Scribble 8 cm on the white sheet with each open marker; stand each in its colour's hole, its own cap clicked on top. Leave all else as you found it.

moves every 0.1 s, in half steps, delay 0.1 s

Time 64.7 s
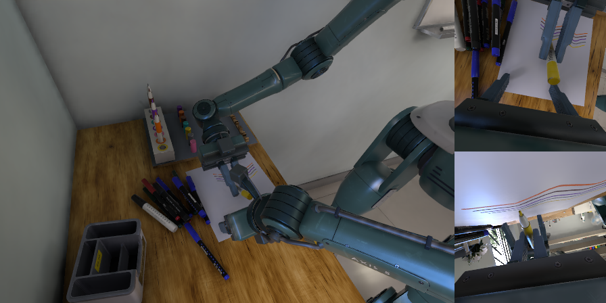C545 R510616334539534414591500542013e555571404 L511625323478586546590500543080e581552257

R463504504
R475504504
hold
L503516499
hold
hold
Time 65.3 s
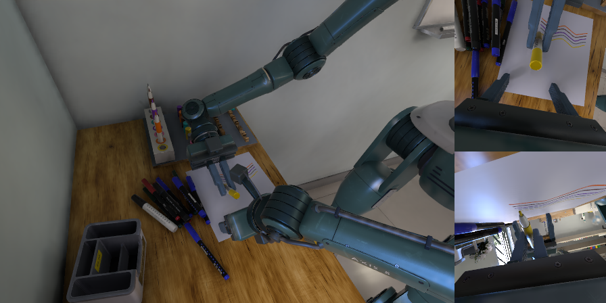C545 R504616334539534414591500541013e549569400 L511625323478586546590500543080e581552257

R497484501502500501500
R497464503503498505500
R490458511506492519500
R484468522512484534500 L503514499
R476480534518478546500
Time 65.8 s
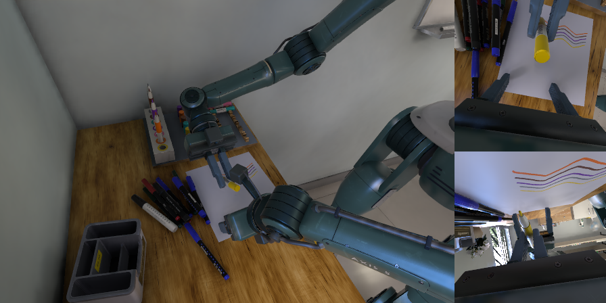C545 R502609337539544419588509547013e549567406 L511625323478586546590500543080e581552257

R472490539523474556500
R469494542525472563500
R466494546527472566500
R464492545527472564500
R462490544527472564500
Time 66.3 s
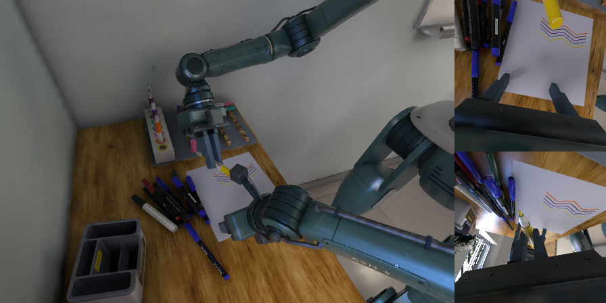C545 R494607348521578441559538571013e548559417 L511625323478586546590500543080e581552257

R462488544527470564500
R462488544527470564500
R460484544527472566500
R461484542525472565500
R461484542527472564500
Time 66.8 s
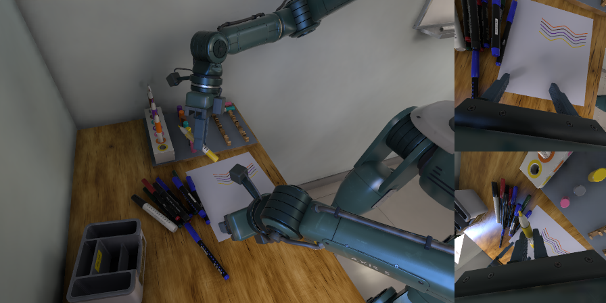C545 R484603359481591464513539591013e550551429 L511625323478586546590500543080e582552257

R461482542527472564500
R461480542527472566500
R462478538525472565500
R456482530523474563500
R449486519519478557500
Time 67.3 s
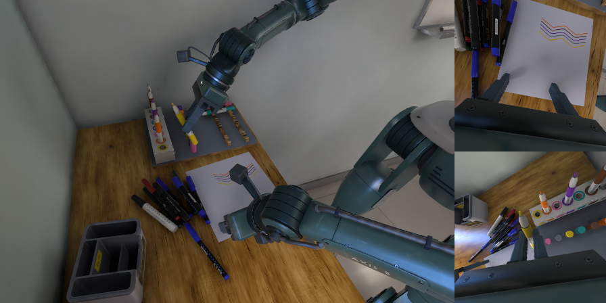C545 R476598368443578474477515596013e555545438 L511625323478586546590500543080e582552257

R440500503509488547500
R436512489499496535500
R445514482494498523500
R463512485496500513500
R479508493497502508500
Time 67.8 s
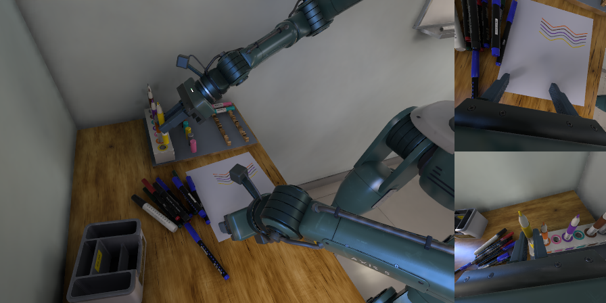C545 R461599368422556471466501594013e559554433 L511625323478586546590500543080e582552257

R492504497
R498500499500500500500
hold
hold
hold
R499506502
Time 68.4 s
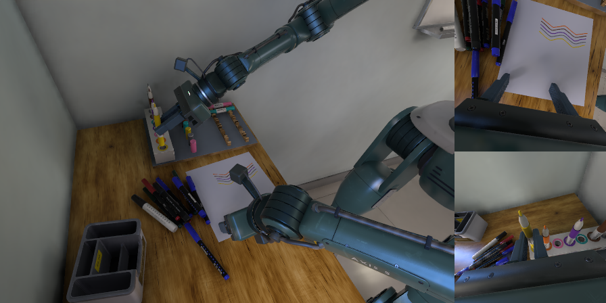C545 R460599367421554472467501594013e559556430 L511625323478586546590500543080e581552257

R499512502501502498500
R499514502
R499514502
R500514500e499502497
R500514500e499502497
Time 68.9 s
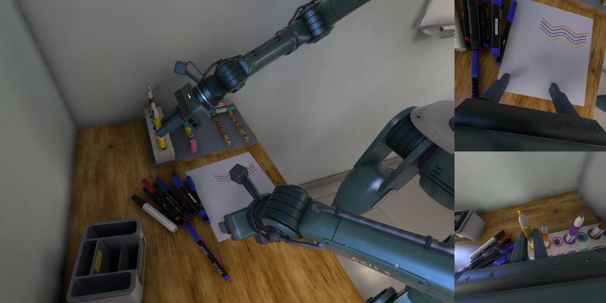C545 R460602368421555472468501595013e560557430 L511625323478586546590500543080e581552257

R498510499e501504496
R500512500e501506496
R500512500e501506496
R500514500e501504496
R500512500e502504494
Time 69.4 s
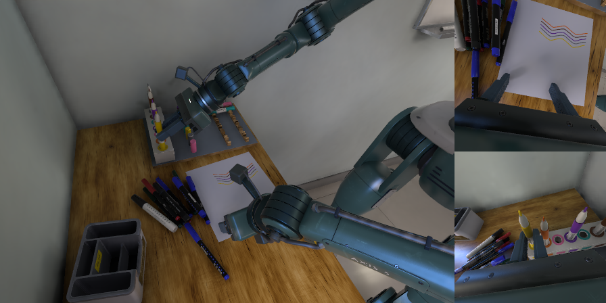C545 R460605367421555473468501595013e560558429 L511625323478586546590500543080e581552257

R500512500e502504494
R500512500e501504496
R500514500e501504496
R500512500e501504496
R500512500e501504496
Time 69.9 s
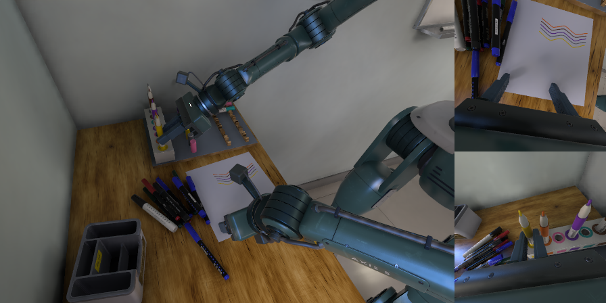C545 R460608367421554473468501595013e561560427 L511625323478586546590500543080e582552257

R500512500e499504496
R500512500e499504496
Re501502498
R500504500
hold
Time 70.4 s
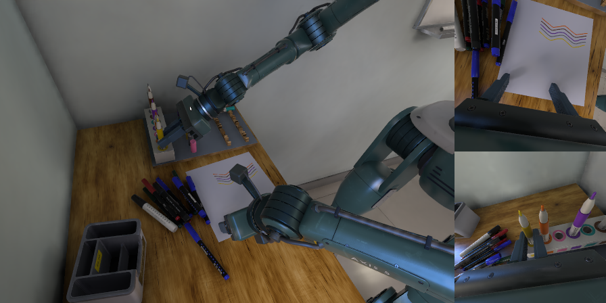C545 R460610368421554473468501595013e561561426 L511625323478586546590500543080e582552257

hold
R500502500500500500510
R500502500500500500507
hold
R499498502
R515492507
R533486515499502497500
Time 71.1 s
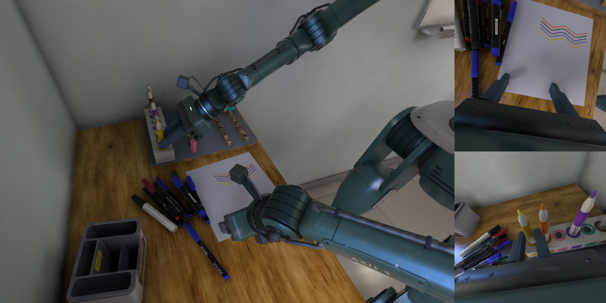C545 R460610368421554473468501595020e562561427 L511625323478586546590500543080e582552257

R545486530500510487500
R548490546501522473500
R543498561502534456500e487456538
R538508570502544444500e470456528
R538512576504546436500
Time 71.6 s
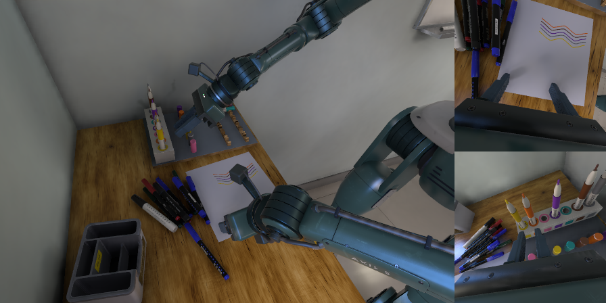C545 R471607377429568483482505598020e565555435 L511625323478586546590500543080e581552257

R544512578506542430500
R548512584509528423500
R552510585510510421500
R553504581510488421500
R551500574508470427500
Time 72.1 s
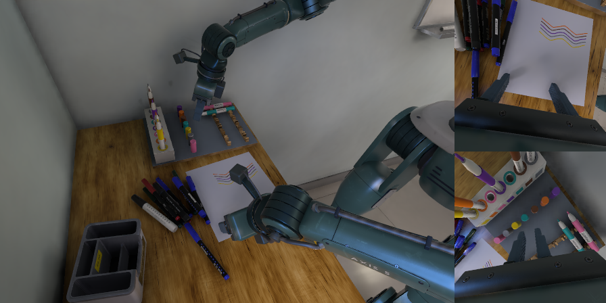C545 R483609397480598504512499599020e554544438 L511625323478586546590500543080e581552257

R546498570506458430500
R540498564504456438500
R534504556501460446500
R527514545501466458500
R516526527502480475500
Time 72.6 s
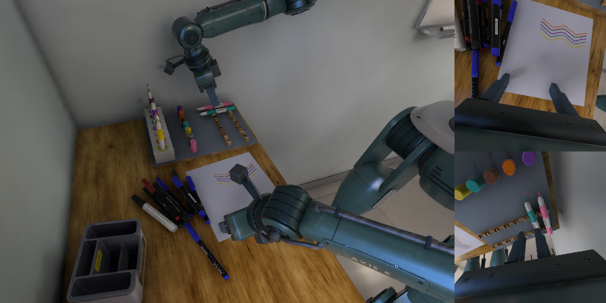C545 R495609414535593511477498597020e545542433 L511625323478586546590500543080e582552257

R507532511502490488500
R501524504
R497510501
hold
hold
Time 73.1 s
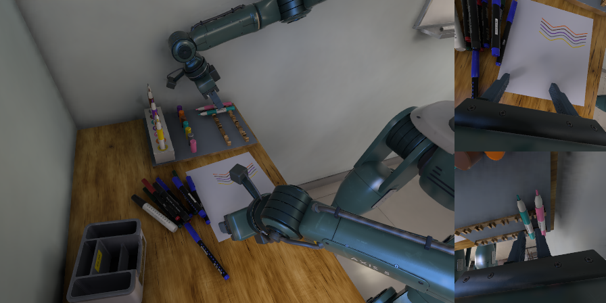C545 R497614418545588515467500595020e542545428 L511625323478586546590500543080e582552257

R498512499
R500524500
R501528498
R499526497
R498524499
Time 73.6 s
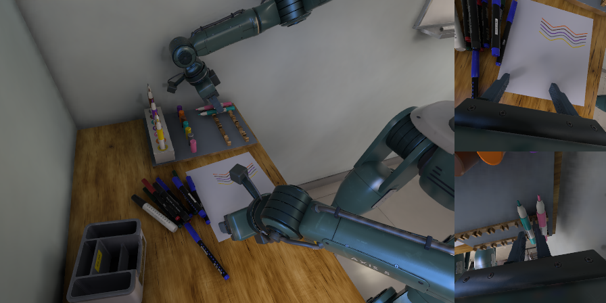C545 R497619417544588515468500595020e542547426 L511625323478586546590500543080e582552257

R498518499
R498512499
hold
hold
hold
R500500500500500500480
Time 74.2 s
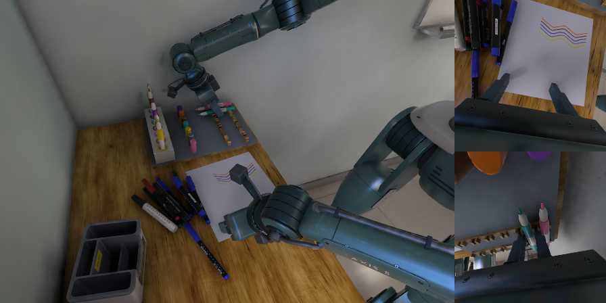C545 R497622417544588515468500595020e541548425 L511625323478586546590500543080e581552257

hold
hold
R498498499
R498482499
R501462496498502499500
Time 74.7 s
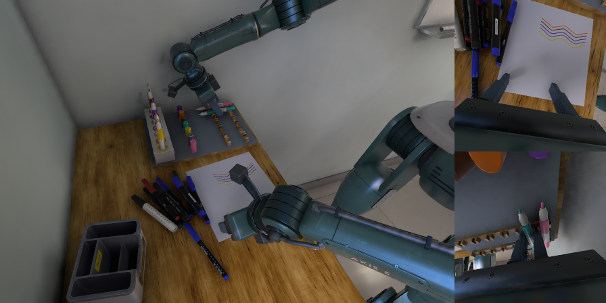C545 R497621417544588515468500595013e541548425 L511625323478586546590500543080e582552257

R511448479493512496500
R524446453487526494500
R543462415477544488500
R559480387470558484500e529504520
R566490370467566478500e536514518
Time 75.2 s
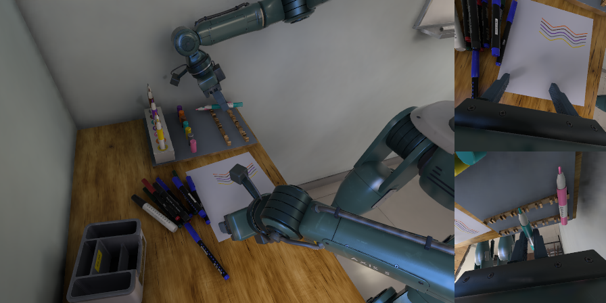C545 R504610404550586494490513599013e545545430 L511625323478586546590500543080e581552257

R563488367467570472500e544526513
R561488367472572465500
R556486371478570459500
R554486375480566451500
R547488383484562446500
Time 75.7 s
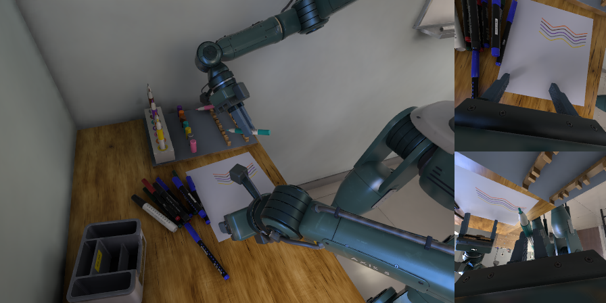C545 R521606368552561440559526577013e559555432 L511625323478586546590500543080e581552257

R543492390487560445500
R538496399487554449500
R528520423492540461500
R519544449494526475500
R509552473496514486500
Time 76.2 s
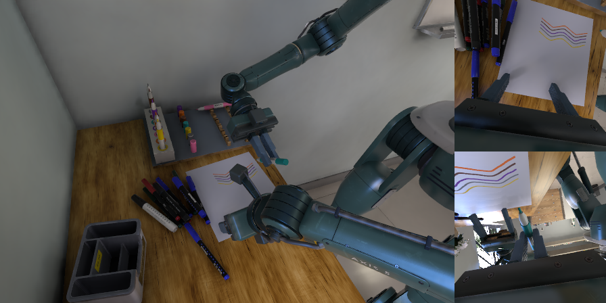C545 R529607346542537417589503546013e569564426 L511625323478586546590500543080e581552257

R503544491499506496500
R498524499
hold
hold
hold
R500506500
